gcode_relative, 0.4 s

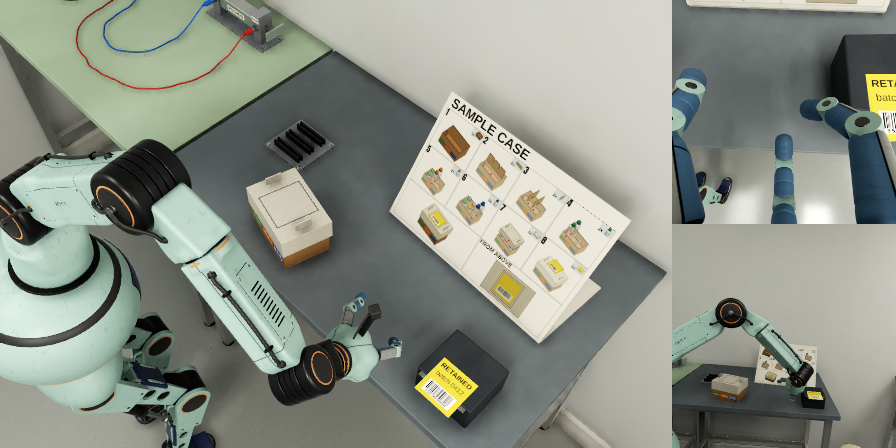R 344 -507 112, 72 17 -67, -18 -89 -42, 70, tips 0 -79 147, 21 13 147, -21 12 147. Base. Camera -41 -926 1217, 35 48 -80, 80 -60 -1

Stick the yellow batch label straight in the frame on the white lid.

G91 G1 X-12.3 Y-89.6 Z-17.3 A0.2 B-11.9 C-3.5 S50.2
M100 (thumb) 0.0 23.6 -0.4
M100 (index) -1.4 -0.5 -1.0
M100 (middle) 2.1 -1.4 -0.5
